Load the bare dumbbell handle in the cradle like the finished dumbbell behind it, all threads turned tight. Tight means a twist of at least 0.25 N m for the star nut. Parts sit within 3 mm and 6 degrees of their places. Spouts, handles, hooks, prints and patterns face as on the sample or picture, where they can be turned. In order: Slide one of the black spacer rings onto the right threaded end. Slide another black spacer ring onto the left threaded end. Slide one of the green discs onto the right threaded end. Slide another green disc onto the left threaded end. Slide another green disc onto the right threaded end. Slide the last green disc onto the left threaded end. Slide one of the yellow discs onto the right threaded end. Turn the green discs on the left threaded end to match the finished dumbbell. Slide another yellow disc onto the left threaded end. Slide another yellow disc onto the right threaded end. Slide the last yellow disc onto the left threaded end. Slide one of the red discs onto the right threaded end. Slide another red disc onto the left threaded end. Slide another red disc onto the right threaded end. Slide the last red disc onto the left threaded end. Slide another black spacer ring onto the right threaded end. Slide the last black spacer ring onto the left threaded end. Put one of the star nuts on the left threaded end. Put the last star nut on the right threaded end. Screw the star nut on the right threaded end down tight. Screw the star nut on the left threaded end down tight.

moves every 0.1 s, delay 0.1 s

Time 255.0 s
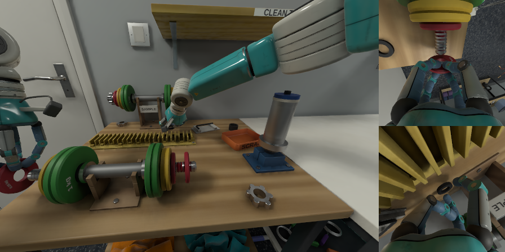C523 R481556380473576559468435569000t500523586i536500623m500513624r464500623e549486309 L414541298502597474576482438010t500511622i511500623m500488622r488500622e375473252 E486524

R498501504 L504498500
R498500504 L503498499
R498500504 L503498499500500501500
R498500504500500499500 L503499499
R498501503 L504499500
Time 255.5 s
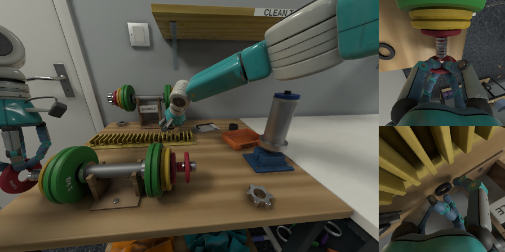C523 R480557382473577559468436569000t500523586i536500623m500513624r464500623e544489307 L415542298501597474576483438010t500511622i511500623m500488622r488500622e376474253 E486524

R498501503500500500500 L503499500
R498501504 L504498499
R499500504 L505498499e503498504
R498500503 L505498500e504497505
R499499503 L505498500
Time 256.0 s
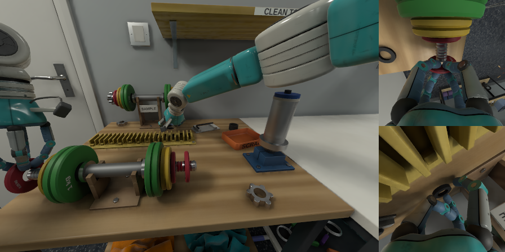C523 R479558385473577558468436570000t500523586i536500623m500513624r464500623e540491304 L417541298501597474576483438010t500511622i511500623m500488622r488500622e377472254 E486524

L505498500500500500500
L505498499i469499475m501530476r528499479
L506498499i470499475m501530476r528499479
L507498500i470499475m501530476r528499479
L506498500i470499476m501530477r528499480
